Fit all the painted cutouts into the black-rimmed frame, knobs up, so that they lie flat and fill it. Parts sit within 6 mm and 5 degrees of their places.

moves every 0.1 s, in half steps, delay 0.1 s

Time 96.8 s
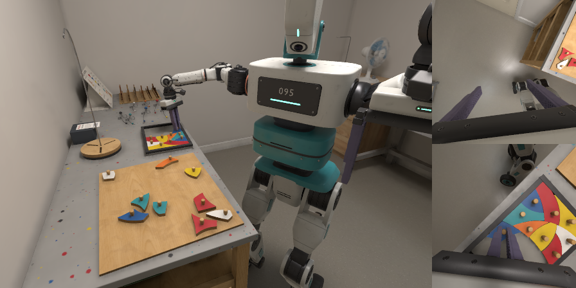C528 R443635556512599492447500415012e509560563 L575569330500600500422500562128e645506357

hold
hold
R500500500500500500514
hold
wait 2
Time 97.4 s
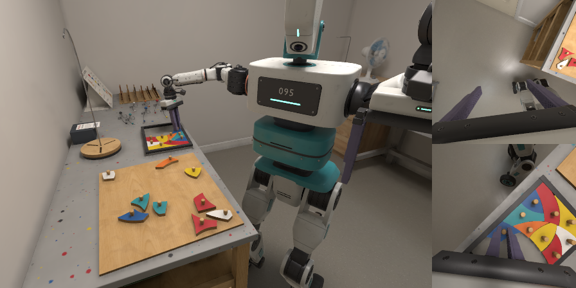C528 R443635556512599492447500415026e509560563 L575569330500600500422500562128e645506357

hold
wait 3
R500486500e500502500
R499470499e503500500
R499452493500504500500
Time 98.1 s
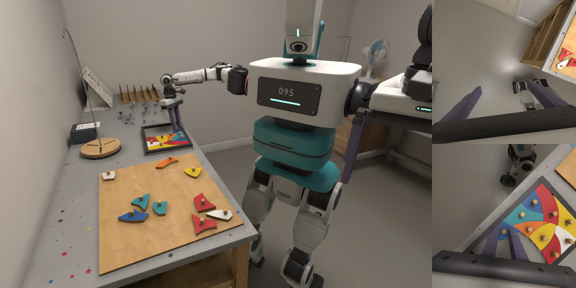C528 R443633556512599492447500415026e509560563 L575569330500600500422500562128e645506357

R497440481501508501500
R494448457503520503500
R491464427503534503500
R493482396504548504500e497504500
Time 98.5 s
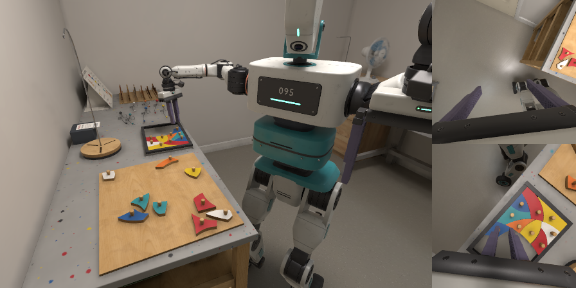C528 R442622549510599492438500422026e510557563 L575569330500600500422500562128e645506357

R497494374505558506500e487506498
R505500364508562506500e473506494
R512500363508564506500e455498489
R520502364507566505500e444494486
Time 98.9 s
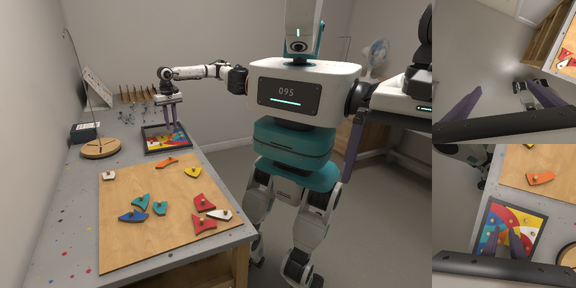C528 R442621522502600496411500455026e506557563 L575569330500600500422500562128e645506357

R530502366507566502500e422492476
R539500366508564500500e406492463 Le500498503
R547500370508564500500e391498447
R555498373507566499500
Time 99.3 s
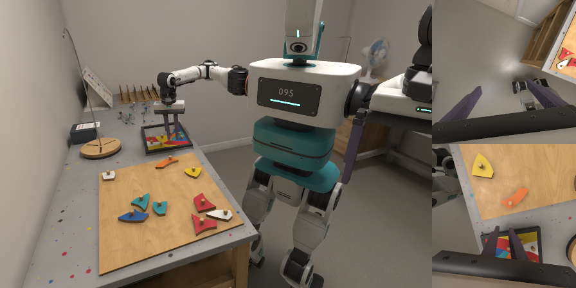C528 R449621493500600503400500501026e490556557 L575569330500600500422500562128e645506358

R565502378507566496500
R570502384509564495500
R574502394509560495500
R569502412506552495500
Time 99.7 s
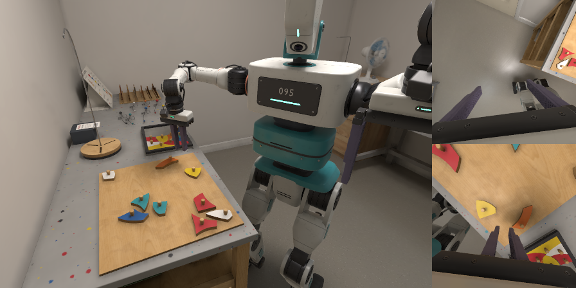C528 R463621467504599510412499547026e465554539 L575569330500600500422500562128e645505358

R558504432503542495500
R541516456502530496500
R524528473500518497500
R512532487
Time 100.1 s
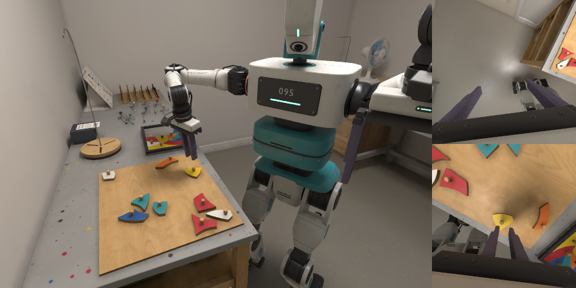C528 R474623455510599511428499569026e453554521 L575569330500600500422500562128e645505358

R503530495
R500522500
R500514500
hold
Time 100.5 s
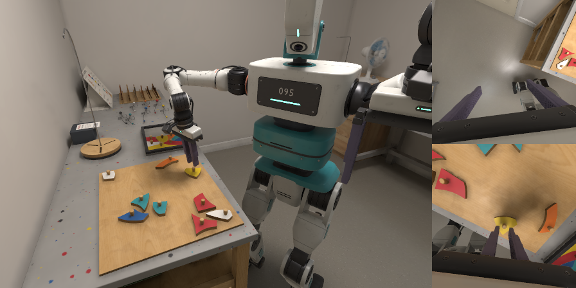C528 R475629453510599511429500571026e452555519 L575569330500600500422500562128e645505358

hold
hold
R499512501
R499524501
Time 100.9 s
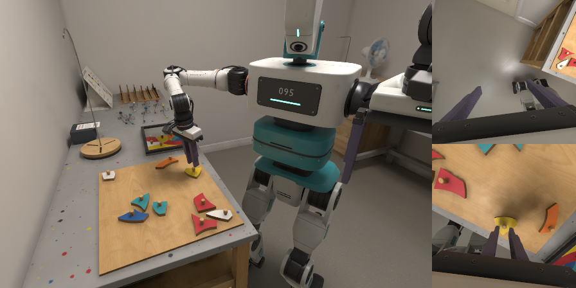C528 R475630453510599511429500571026e452556519 L575569330500600500422500562128e645505358

R500530500
R500528500
R500520500
R500512500
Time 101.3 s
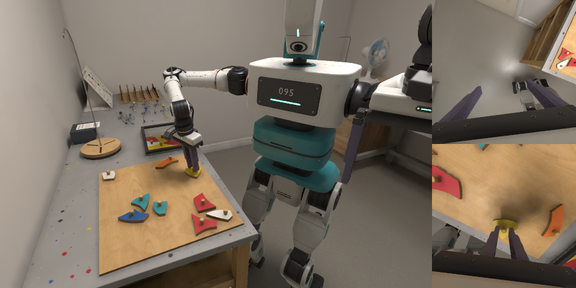C528 R475636454510599511429500571026e451557519 L575569330500600500422500562128e645505358

hold
hold
R500500500500500500474
hold
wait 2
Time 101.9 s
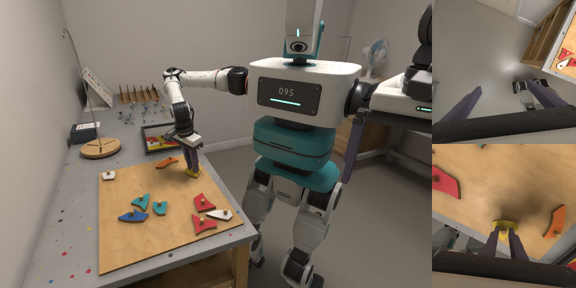C528 R475637454510599511429500571026e451557519 L575569330500600500422500562128e645505358

hold
hold
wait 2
R500486500
R500470500
